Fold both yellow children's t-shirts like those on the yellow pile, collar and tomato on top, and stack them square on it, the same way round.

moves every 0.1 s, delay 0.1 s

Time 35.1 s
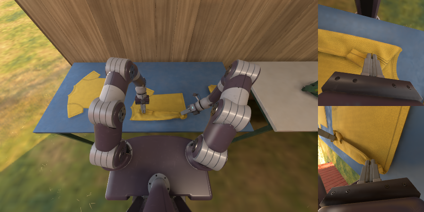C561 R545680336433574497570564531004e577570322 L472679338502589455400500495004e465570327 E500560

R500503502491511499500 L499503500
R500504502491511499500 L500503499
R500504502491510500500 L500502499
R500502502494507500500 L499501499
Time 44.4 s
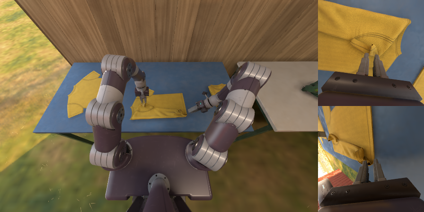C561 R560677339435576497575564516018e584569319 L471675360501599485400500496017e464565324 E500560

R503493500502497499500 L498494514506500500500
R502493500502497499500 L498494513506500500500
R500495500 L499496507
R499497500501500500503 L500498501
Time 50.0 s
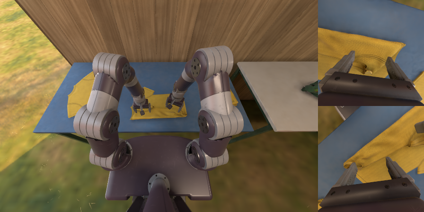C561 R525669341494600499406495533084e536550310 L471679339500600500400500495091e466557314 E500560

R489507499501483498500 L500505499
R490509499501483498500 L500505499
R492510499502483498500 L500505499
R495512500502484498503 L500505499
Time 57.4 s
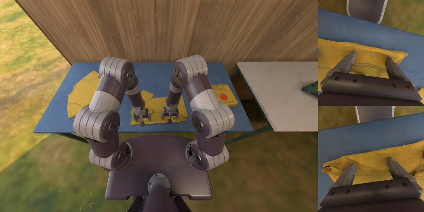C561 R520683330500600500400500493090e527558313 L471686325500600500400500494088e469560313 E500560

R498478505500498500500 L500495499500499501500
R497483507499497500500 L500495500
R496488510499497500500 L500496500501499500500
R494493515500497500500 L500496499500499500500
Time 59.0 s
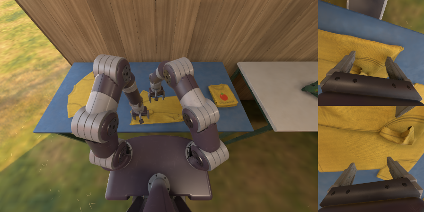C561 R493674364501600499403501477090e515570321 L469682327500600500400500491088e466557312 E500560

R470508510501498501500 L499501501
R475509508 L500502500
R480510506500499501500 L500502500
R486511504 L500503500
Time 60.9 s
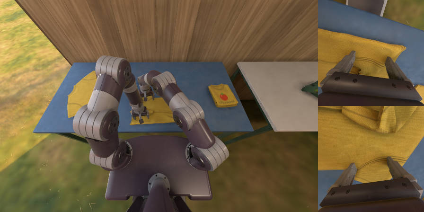C561 R477686370500600500403500474090e507586324 L468685328500600500400500491088e466560314 E500560

R501500499 L500499499
R501502499
R501503499
R500504499
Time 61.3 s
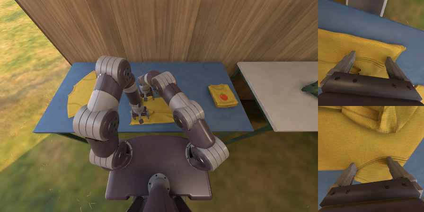C561 R477687370500600500403500474090e507586324 L468685328500600500400500491088e466560314 E500560

R501505499
R501504499
hold
hold
hold
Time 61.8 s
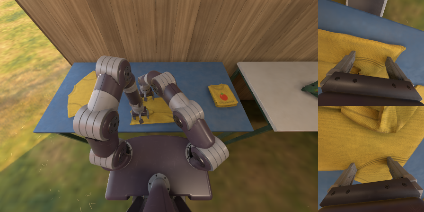C561 R477687370500600500403500474090e507587325 L468685329500600500400500491088e466560314 E500560

R501503499
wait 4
L500500499
L500501499
L501501500
L501500500
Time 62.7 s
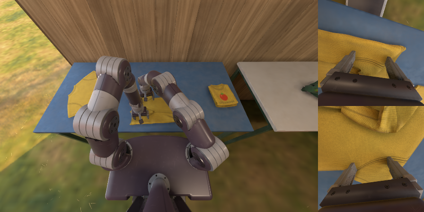C561 R477687370500600500403500474090e507587325 L468686329500600500400500491088e466560315 E500560

hold
L500500499
L500501499
hold
L501500498
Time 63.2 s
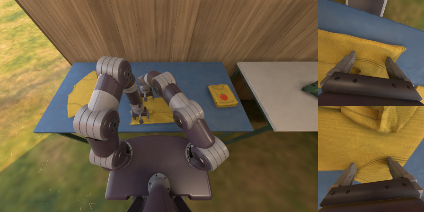C561 R477687370500600500403500474090e507587325 L468686328500600500400500491088e466561315 E500560

L501500496
L501500494
L500500494
L500500494
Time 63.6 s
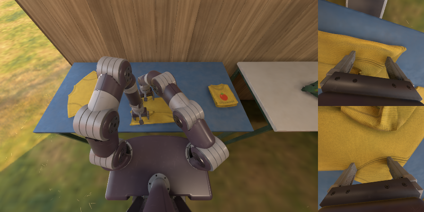C561 R477687370500600500403500474090e507587325 L468686327500600500400500491088e466560314 E500560

L501500493
L501500493
L501500493
L501500493
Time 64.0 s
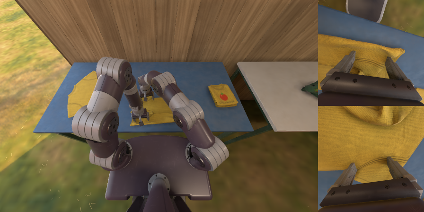C561 R477687370500600500403500474090e507587325 L469686325500600500400500491088e467560313 E500560

L501501493
L500500495
L500500497
hold
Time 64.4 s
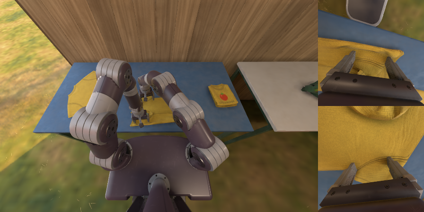C561 R477687370500600500403500474090e507587325 L469686323500600500400500491088e467560311 E500560

R501504499
hold
hold
hold
hold
R501503499
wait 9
L500500498
L500500496
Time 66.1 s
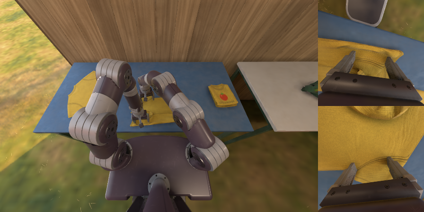C561 R477687370500600500403500474090e507587325 L469686322500600500400500491088e467560311 E500560

L501500495
L501500494
L500500494
L500500494
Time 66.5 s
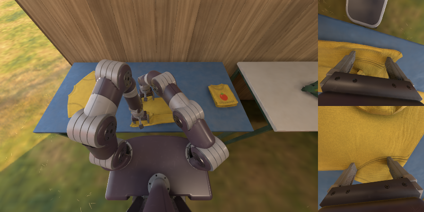C561 R477687370500600500403500474090e507587325 L469686320500600500400500491088e467560309 E500560

L500500494
R501504499 L500500494
L500501494
L501500494
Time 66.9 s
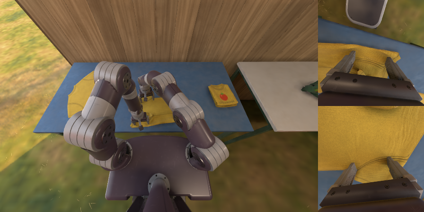C561 R477687370500600500403500474090e507587325 L469686318500600500400500491088e467560307 E500560

L501500495
L500500496
hold
hold
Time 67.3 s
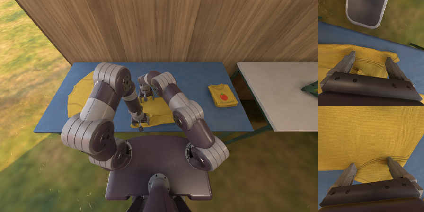C561 R477687370500600500403500474090e507587325 L469686317500600500400500491088e467560306 E500560

hold
hold
R502494499500500500494 L500492500
R503485498500500500490e501494499 L500484501e500484502
R505478498 L500480502
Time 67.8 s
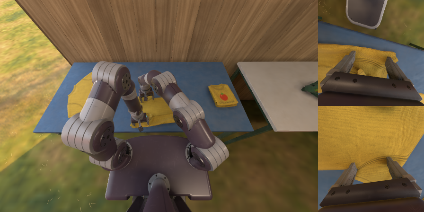C561 R477684370500600500403500474080e508585324 L469683317500600500400500491088e467557306 E500560

R508476497500500500493 L501480502
R511481496500501500500 L501482504500501500500
R514488495500502500492 L500485508500502500497
R520491494 L500486515499502500500
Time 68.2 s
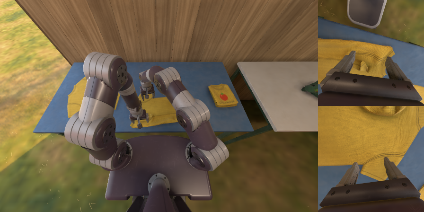C561 R482676369500600500403500475065e511577322 L468675319500600500400500492085e466550304 E500560

R527491492500502500490 L500487522500503500500
R534492490 L501489528500503500500
R539493488500502500491e519477498 L501490532500503500495e498500503
R542494487500503499500 L503492534500504500500
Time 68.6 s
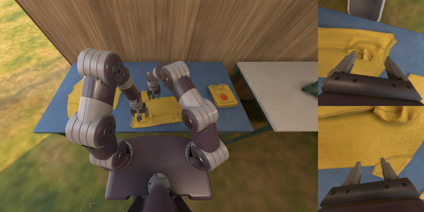C561 R498673364499600500402499478046e519568320 L468670333500600499400500498080e464549305 E500560

R544494486499502499490 L505495533501505500496
R543495485499502499500 L508498531501507500500
R541496484500503500491 L512500530501510500496
R535498483500503500500 L517501530500511500500
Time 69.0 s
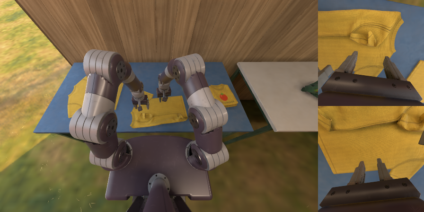C561 R513672359499600500402499482027e529560318 L471670345500600499400500508072e465553310 E500560

R529499481500503499493 L521501530500512500496
R524501474499503499500 L525502528501512500500
R520502467499504499493 L527502526501512500495
R516502463500504499500 L529502524501512500500
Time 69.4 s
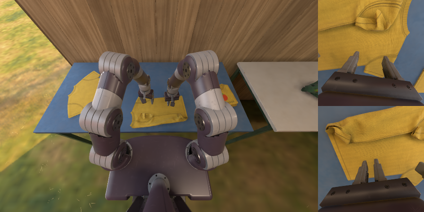C561 R524672348500600500401500487013e534555314 L481671358499600499403500525063e471559316 E500560

R512504464500504499497 L530503521501512499497
R507507470 L530503517501512499500
R504511478499502500500 L529503514501511500500
R502517485 L530503510501511500500
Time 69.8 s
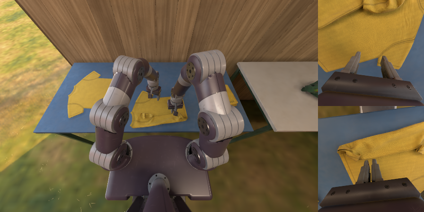C561 R528677335500600500400500491010e535554311 L496672367499600499410499544060e478566321 E500560

R501523491 L532503507501511499500
R500522496 L534504505500511499500
R499518498 L536505504500511499500
R499510499 L536505502501511499500
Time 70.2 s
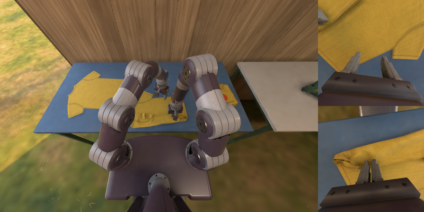C561 R528685333500600499400500491010e533561316 L509674369500600499418500557060e486573322 E500560

L534505500501510499500
R500499499501500500500 L530506499500509500500
L527507500500509500500
L522508500500509499500
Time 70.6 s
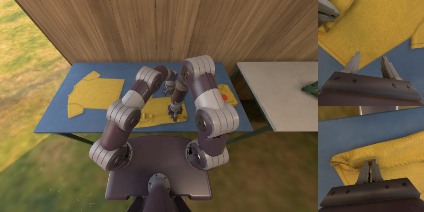C561 R528686333500600500400500491010e533561316 L522677370499600499427500568060e493580322 E500560

L517508499501508499500
L513510499501506499500
L510513499500504500500
L506515499500503500500
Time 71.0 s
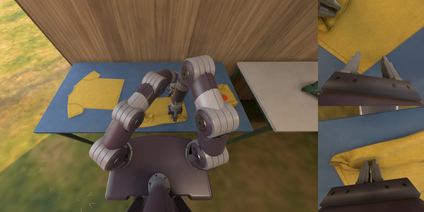C561 R528686333500600500400500491010e533561316 L529682370499600499434500575060e497586323 E500560

L504515499500503499500
L502509499
hold
L500499500501500500500
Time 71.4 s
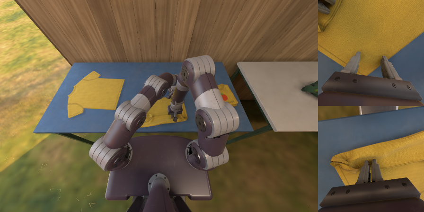C561 R528686333500600500400500491010e533561316 L530687370500600499436501577060e498590323 E500560

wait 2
L499499499
hold
R499499499
R498499499
hold
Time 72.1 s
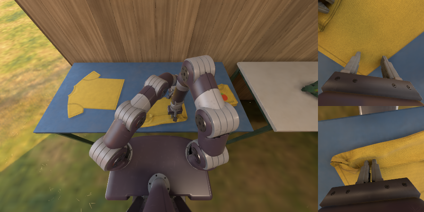C561 R528686333500600500400500491010e532561316 L530687370500600500436500577060e498590323 E500560

hold
hold
L500500499
L500502499
L499503499
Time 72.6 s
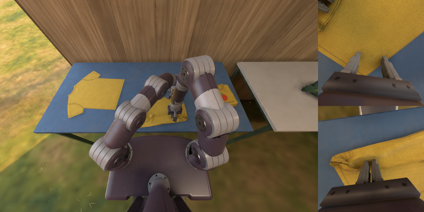C561 R528686333500600500400500491010e532561316 L530687370500600500436500577060e498591323 E500560

L499504499
L499505499
hold
R500500500
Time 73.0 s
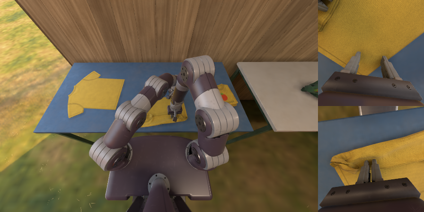C561 R528686334500600500400500491010e533561317 L530687371500600500436500577060e498591324 E500560

L499504499
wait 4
R499500500
R499501500
R500501499
hold
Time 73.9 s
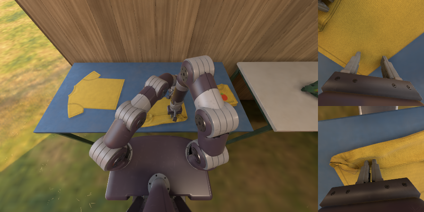C561 R528686334500600500400500491010e532562317 L530687371500600500436500577060e498591324 E500560

R501500499500500500510
R503500500
R505500500500500500510
R506500500
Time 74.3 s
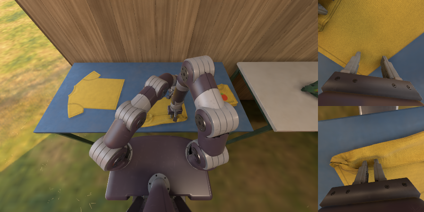C561 R529687334500600500400500491029e533562317 L530687371500600500436500577060e498591324 E500560

R506500500500500500511
R506500500
R505500500500500500510
R505500500
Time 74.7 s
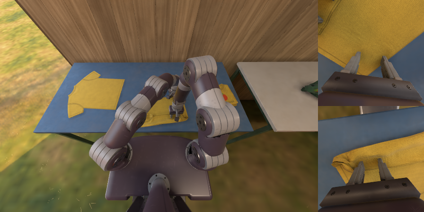C561 R531687334500600500400500491050e535562317 L530687371500600500436500577060e498591324 E500560

R506500500500500500510
R506500500
R505500500500500499510
R505500500
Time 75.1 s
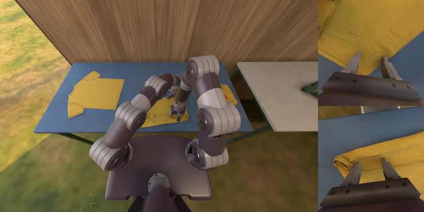C561 R534687334500600500400500491069e537562318 L530687371500600500436500577060e498591324 E500560

R506500500500500500510
R506500500
R506500500500500500510
R506500500
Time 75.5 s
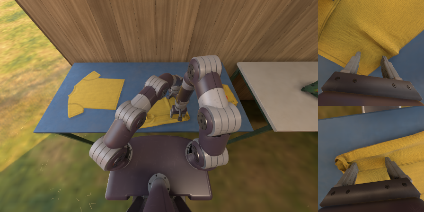C561 R537687334500600500400500491089e539562318 L530687371500600500436500577060e498591324 E500560

R504499500
hold
R500499500
hold
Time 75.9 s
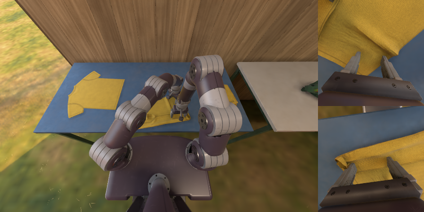C561 R538686335500600500400500491089e540561318 L530687371500600500436500577060e498591324 E500560

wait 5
L499503499
hold
L500503499
R500499499 L502503499
L505503499
L506503499
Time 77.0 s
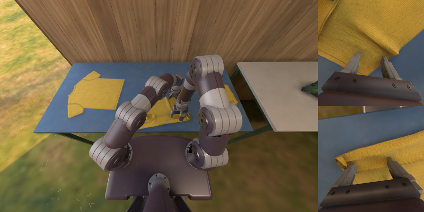C561 R538686334500600500400500491089e540561318 L531687371500600500436500577060e499592323 E500560

L505503499
L505503499
L505503499
L505503500
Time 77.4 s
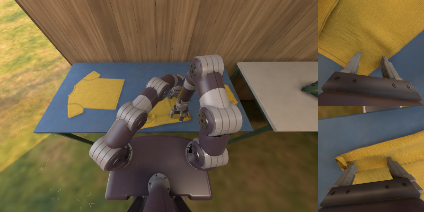C561 R538686334500600500400500491089e540561318 L534687371500600500436500577060e500594323 E500560

L504503500
hold
hold
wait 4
R499501499
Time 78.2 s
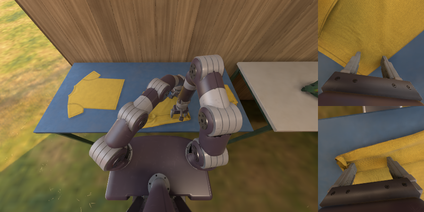C561 R538686334500600500400500491089e540561318 L535687372500600500436500577060e501595323 E500560

hold
R500501500
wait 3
R500500498
R500500496
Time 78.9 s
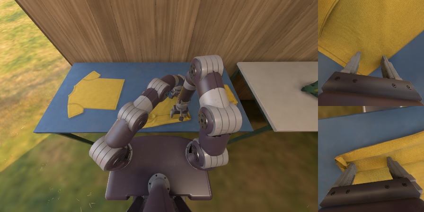C561 R538687334500600500400500491089e540561318 L535687372500600500436500577060e501595323 E500560

R500501494
R500500493
R500500493
R500501493
